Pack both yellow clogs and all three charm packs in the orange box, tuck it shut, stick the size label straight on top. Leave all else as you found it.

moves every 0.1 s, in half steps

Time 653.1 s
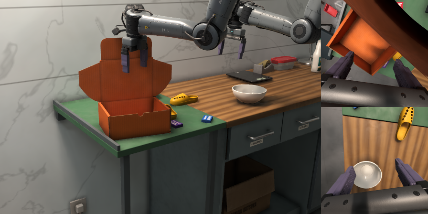C519 R579592689490599499421493561094e638552618 L472592621499600508562494578094e538547564

hold
R507504505503500499500 L502500497501498503500
R514508512507500500500 L508498491503494507500
R529518525516502501500 L518496481504490512500
R546528539527504504500 L527494472505484521500
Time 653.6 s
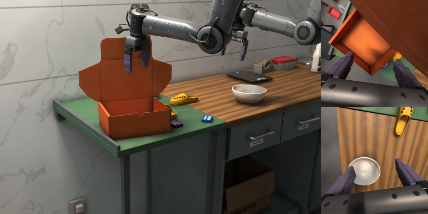C519 R583594694489599508422486561094e641553618 L474591618491599510558497582094e541550560

R559536548532504503500 L534496468509480526500
R563538553535504502500 L538502470511478527500
R558534553535504502500 L536510479509478528500
R555530548534502504500 L537518485509478526500
R544526538527502504500 L538524487508480523500
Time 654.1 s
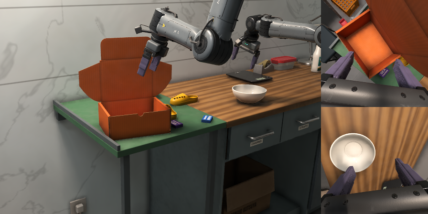C519 R599604707488592538424466556094e660555614 L485594611464592514539502592094e535553525

R531518526518502503500 L536526491508482523500
R516508519512500501500 L530526492507484522500
R509506508508484491500 L527524489508484520500
R505502503508466481500 L528524491509486518500
R502500501509446472500 L524522490506492516500
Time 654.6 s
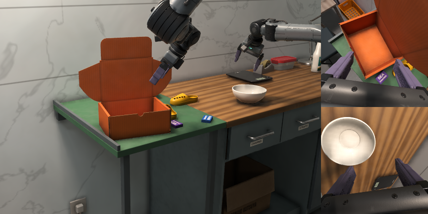C519 R603606710488588546413468538094e668554616 L494600608444582514526501597094e502534516

R500500500512424462500e544486542 L518520491503500514500
R501498503512412455500 L511516491500510510500
R501498503511406452500 L500510493499522504500
R498500499513406453500 L492506494498530499500
R499502497513406453500 L491504496495536497500
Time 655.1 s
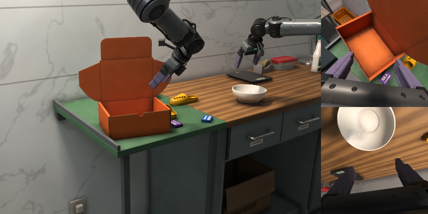C519 R603606710488588546411511455094e679549629 L494603607443578524542502591094e488521523

R500500500513406453500e530464565 L493502500493538495500
R499498502513406453500 L490502500495538494500
R502500501513406453500 L488502499496538495500
R501502498511408452500 L490500498495536497500
R500500500514408451500 L490500498495536497500
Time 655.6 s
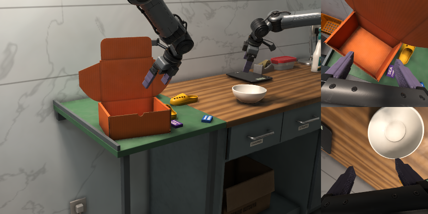C519 R603606710488588546492545411094e687538646 L492604606457582538571504570094e481508519

R499498502513406453500 L490502498496538495500
R500500500511406452500 L491502496496538495500
R500500500513406453500 L490500498496536495500
R500500500513406453500 L490500498495536497500
R500500500514406451500 L491500496495536497500
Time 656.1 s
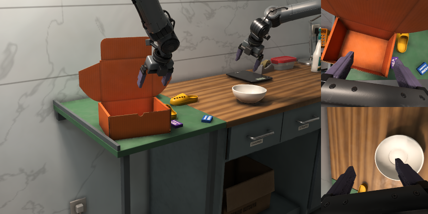C519 R603606710488588545580536452094e687526661 L489604606476585547591503541094e479501514

R497500501514406451500 L491500496495536497500
R500500500513406453500 L489500495496538495500
R500500500513406453500 L491502496495536494500
R500500500514406451500 L492502494495534497500
R500498500514408451500 L492500497497530498500
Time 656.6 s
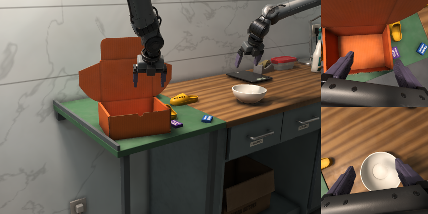C519 R603606710488588546592493539094e685516670 L486604604495588548600501508094e478496512

R500500500513408453500 L495500497497520498500
R500500500511406452500 L497500498498512499500
R500500500513406450500
R500500500512412455500
R500500500511428464500
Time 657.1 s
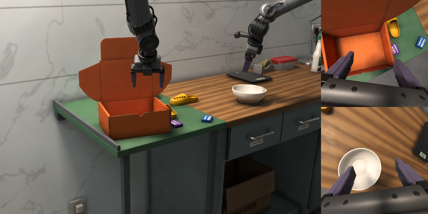C519 R603606710488588545521458588094e681509676 L486604604500588547600500500094e477495512

R500500500507450476500
R500500500502476490500
hold
hold
hold
B501502501
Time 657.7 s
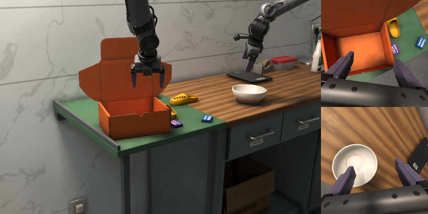C519 R603606710487588545503455589094e680506677 L486604604500588547600500500094e477495512

B504509504
B508520508
R494500498500500500500 B513532513
B517542517
L496498499 B520549520
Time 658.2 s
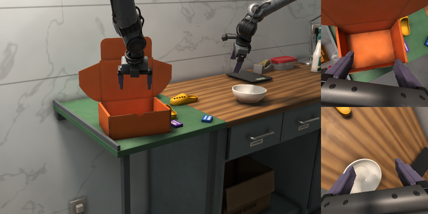C519 R588606707486588545500455589094e662506676 L474604598498588547600500503094e466495504

B522555522
B523558524
B523559524
B523557523
B521554522
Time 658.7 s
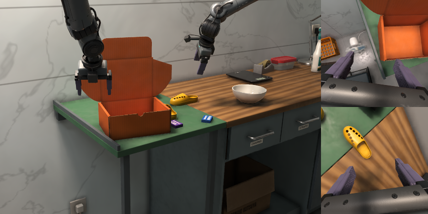C519 R543606696482588543492455589094e619507671 L438604577494588547599500512094e438495483

B519548520
B516540517
B513530513
B508520508
B504509504
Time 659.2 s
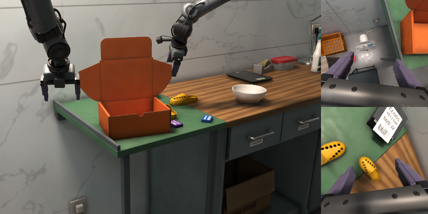C519 R510606685479588542487455588094e591507666 L414604560491588546598501518094e422495467

hold
hold
hold
hold
hold
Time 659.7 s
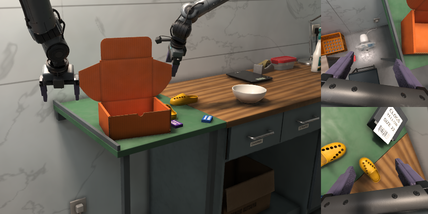C519 R509606685479588542486455588094e591506667 L413604559491588546598500519094e422495467

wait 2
R500498500 L500498500
Re503506502 Le501504496
Re505512503 Le500510493
Re505516503 Le500512490
Re507516505 Le501514488
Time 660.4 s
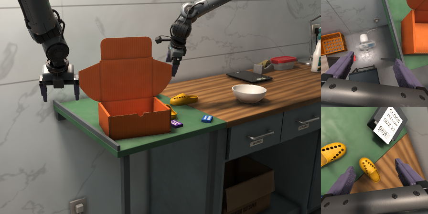C519 R509606685479588542486455588094e592509667 L413604559491588546598500519094e422497466

Re507520505 Le501516488
Re505522506 Le502518487
Re505524506 Le502520487
Re504526505 Le502522487
Re504526505 Le502522487
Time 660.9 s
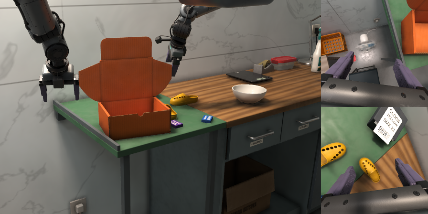C519 R509606685479588542486455588094e593515668 L413604559491588546598501519094e422502462

Re504526505 Le504524488
Re502526504 Le504524488
Re501526506 Le502524490
Re499524504 Le501522491
Re499520504 Le503520492
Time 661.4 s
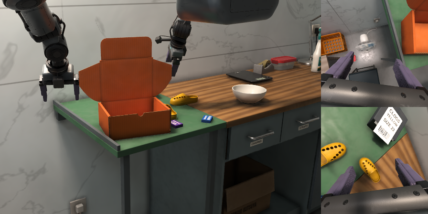C519 R509606685479588542486455588094e594522670 L413604559491588546598501519094e423509459

Re499516502 Le502518494
R500502500e499514502 L500502500e501514496
Re499510502 Le501510498
L500502500
hold
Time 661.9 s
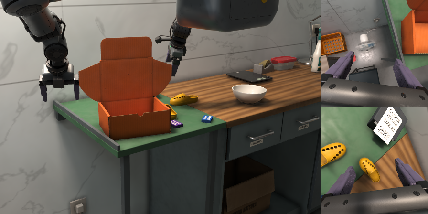C519 R509605685479588542486455588094e594525670 L413604559491588546598500519094e424512458

R500502500
hold
hold
R503506502497498501500
R508514506492494502500
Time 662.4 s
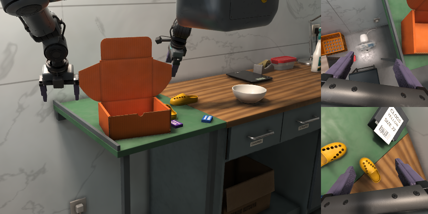C519 R509607685479589540485456589094e595525670 L413604559491588546598500519094e424512458

R515526513484488501500
R519534518479482502490
R522538520478480504500
R525540520475478505500
R527540521473476503500
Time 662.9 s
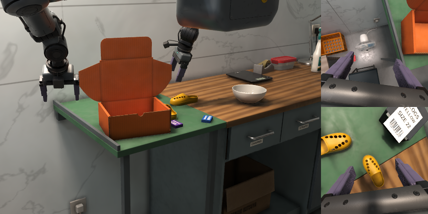C519 R515617690471594516470475592092e603524669 L413604559491588546598500519094e424512458

R527540521475478505500
R528542519475478505500
R528542519473478503500
R525538520474480502500
R522534518478482504500
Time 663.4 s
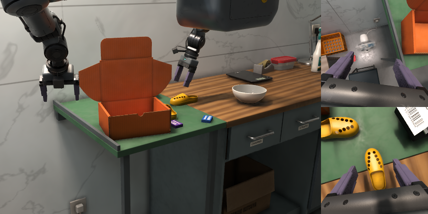C519 R522628696467594487452495588084e601526669 L413604559491588546598500519094e424512458

R516524511483486503500
R513514506490490500500
R505506503
hold
hold
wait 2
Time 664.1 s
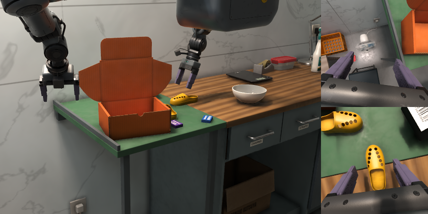C519 R525630697467592479447500585084e596528669 L413604559491588546598500519094e423512458

hold
R498510499
R495522497
R490542493500502500500
R487558491
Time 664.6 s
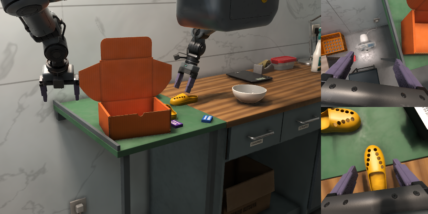C519 R523637696467592480447500585084e593531668 L413604559491588546598500519094e423512458

R488566489
R487564491500502500472
R489548495
R495528497
R500512500
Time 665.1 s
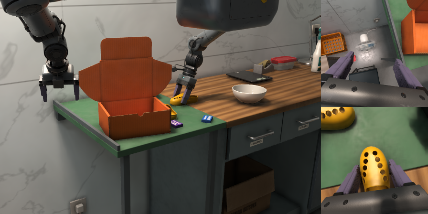C519 R520650694467592480448500586063e585539666 L413604559491588546598500519094e423512458

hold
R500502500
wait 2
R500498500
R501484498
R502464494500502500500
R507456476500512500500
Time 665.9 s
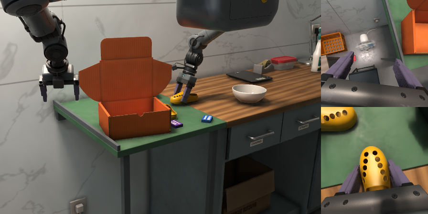C519 R520647694467592480448500586062e588537666 L413604559491588546598500519094e424512458

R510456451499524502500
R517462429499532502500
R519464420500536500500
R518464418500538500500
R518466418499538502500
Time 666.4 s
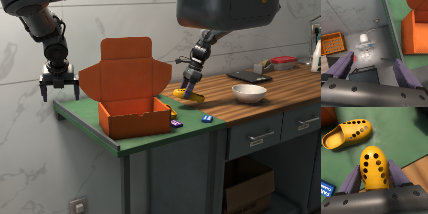C519 R525635676463592491477500597062e611530664 L413604559491588546598500519094e424512458

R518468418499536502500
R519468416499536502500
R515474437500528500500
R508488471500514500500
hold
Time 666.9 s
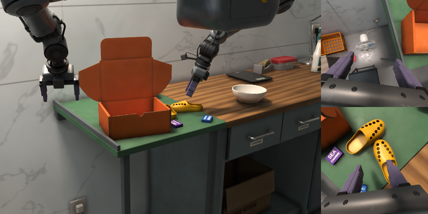C519 R529628658461592502504499600056e621526661 L413604559491588546598500519094e424512458

hold
hold
R498500503500498500528
R497502508500496500500
R494502513500490500500
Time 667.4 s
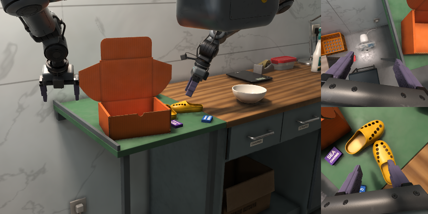C519 R528628659461592501503500600061e621526661 L413604559491588546598500519094e424512458

R492504519499486502500
R488506524499484502500
R488508524500482500500
R487512522500482500500
R488518521499484502500
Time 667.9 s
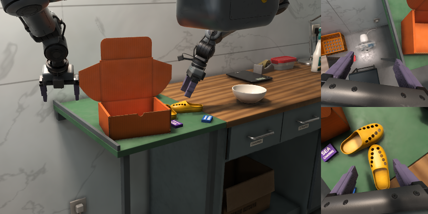C519 R525631666460592494486500599084e617528662 L413604559491588546598500519094e423512458

R486538513499490502500
R485560504500496500500
R482570497
R482568497500500500469
R488550499
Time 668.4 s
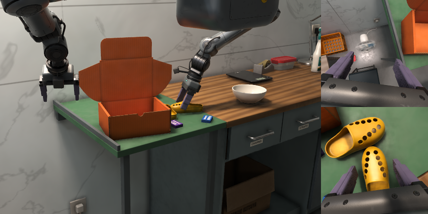C519 R521647667460591492482501598084e608537661 L413604559491588546598501519094e423512458

R494532498
R497514501
hold
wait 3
R500498500
R500482500
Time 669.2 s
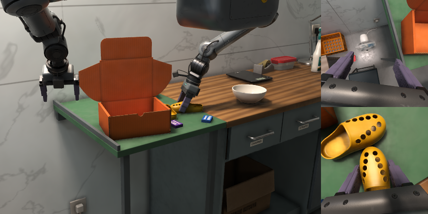C519 R520650667460591492482501598062e606540661 L413604559491588546598500519094e423512458

R499464504
R497440518500508500500
R496424531500518500500
R497416539500524500500
R496416541500528500500
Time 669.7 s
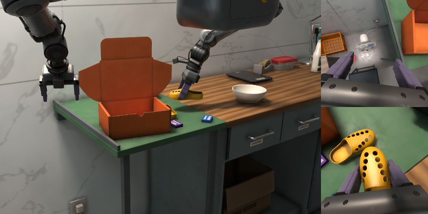C519 R520633672459591498494500600062e612531663 L413604559491588546598500519094e424512458

R502428526500530500500
R509442501500530500500
R520464468500530500500
R528478442500530500500
R534490424500530500500
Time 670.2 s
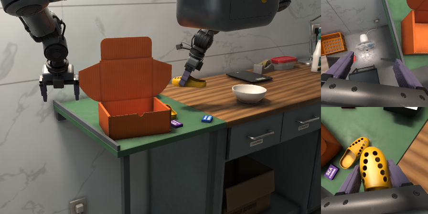C519 R523619669460591509523500597062e620524662 L413604559491588546598500519094e423512458

R537498411500530500500
R537502409500530500500
R534502409500530500500
R518500418500530500500
R501500425498530499500
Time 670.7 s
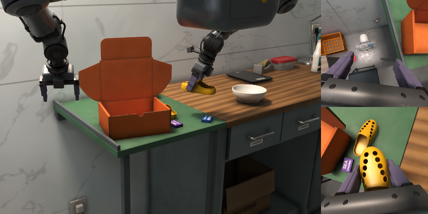C519 R532618645465591521550500587062e624526659 L413604559491588546598500519094e423512458

R480502435498530499500e446560504
R460502445500530500500
R443502460501528498500
R433502470501526498500e356588493
R433500480500522500500e346544505
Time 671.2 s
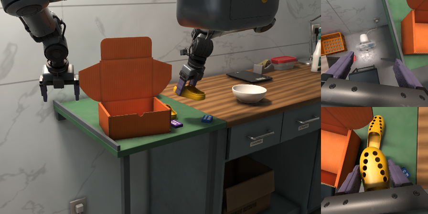C519 R520619631471591529571501570062e599547659 L413604559491588546598501519094e423512458

R444500486500518500500e348488523
R457500492499514497500e353448532
R459500496499514497500e369436524
R459500493501516498500e379444506
R438500484500520500500e362440485
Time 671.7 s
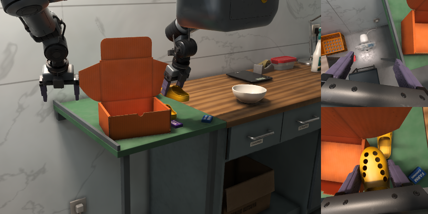C519 R507619628476591533581500559062e562536664 L413604559491588546598500519094e423512458

R416500478500526500500e350442464
R408498475498530499500e361448447
R415498475498528499500e383450441
R438498481500520500500e417456452
R459498489500512500500e450468467
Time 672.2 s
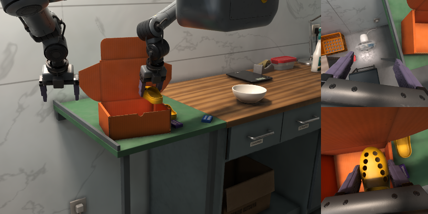C519 R485619623485591538592500538062e528522652 L413604559491588546598501519094e423512458

R482500495500506500500e475482483
hold
R500500500
hold
hold
R499512502e495496497
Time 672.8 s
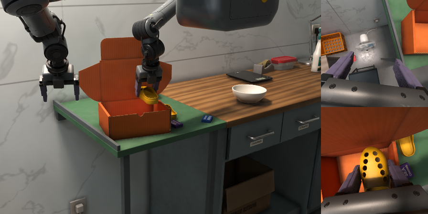C519 R482619622486591538593500536062e525520650 L413604559491588546598500519094e423512458

R498528503e489492492
R498546503e491508489
R498562503
R500574500e510552490
R500578500
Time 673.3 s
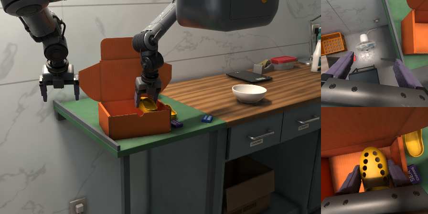C519 R482631623486591538593499536062e524526647 L413604559491588546598500519094e423512458

R500576500
R500568500
R501548498
R501528498499500502510
R500512500499500502507
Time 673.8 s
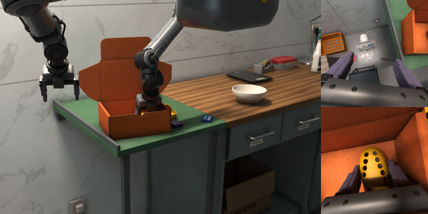C519 R482648623486591538593500536062e525535643 L413604559491588546598500519094e423512458

hold
hold
hold
hold
R500498500
R500486500
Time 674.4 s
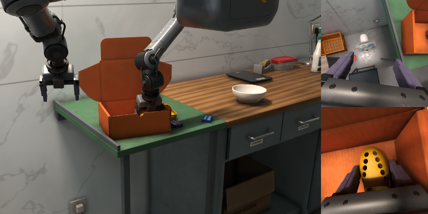C519 R482649623485591538593500536069e525535643 L413604559491588546598500519094e423512458

R500468500
R499438502
R499412502
R502402501e496442524
R509400501499500497500e491428520
